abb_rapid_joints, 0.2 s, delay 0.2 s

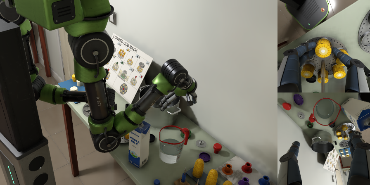R joints 26 -1 138 13 -94 -163, 445 -321 1167, 18 29 -94, -86 50 -1, 126, tips 0 -75 145, 12 74 147, -12 74 147. L joints -53 -7 101 -40 -98 -86, 332 4 912, 0 0 -100, 70 71 0, 42, tips 0 31 145, 12 -28 146, -12 -29 147. Torso joints 785. Base. Camera -398 -859 1902, 61 55 -57, 69 -72 3
T_ROB_R: MoveAbsJ [26.4,-1.0,138.1,12.9,-93.9,-162.9], vmax, fine, tool0;
T_ROB_R: g_MoveTo 126.1;
T_ROB_R: Set_thumb [0.0,-75.4,145.3];
T_ROB_R: Set_index [11.5,73.7,146.7];
T_ROB_R: Set_middle [-11.5,73.7,146.7];
T_ROB_L: MoveAbsJ [-52.9,-7.2,101.1,-39.8,-98.3,-86.3], vmax, fine, tool0;
T_ROB_L: g_MoveTo 42.2;
T_ROB_L: Set_thumb [0.0,30.6,144.6];
T_ROB_L: Set_index [11.5,-28.2,146.3];
T_ROB_L: Set_middle [-11.5,-29.3,146.7];
Set_torso [784.5];
Set_base [0.0,0.0,0.0];

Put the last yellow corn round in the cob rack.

T_ROB_R: Set_thumb [0.0,-75.9,145.6];
T_ROB_R: Set_index [11.5,73.6,146.8];
T_ROB_R: Set_middle [-11.5,73.6,146.8];
T_ROB_L: MoveAbsJ [-43.8,-10.0,111.0,-41.1,-103.7,-90.8], vmax, fine, tool0;
T_ROB_L: g_MoveTo 51.1;
T_ROB_L: Set_thumb [0.0,34.6,145.6];
T_ROB_L: Set_index [11.5,-33.2,146.3];
T_ROB_L: Set_middle [-11.5,-34.3,146.7];
Set_base [0.0,0.1,0.0];
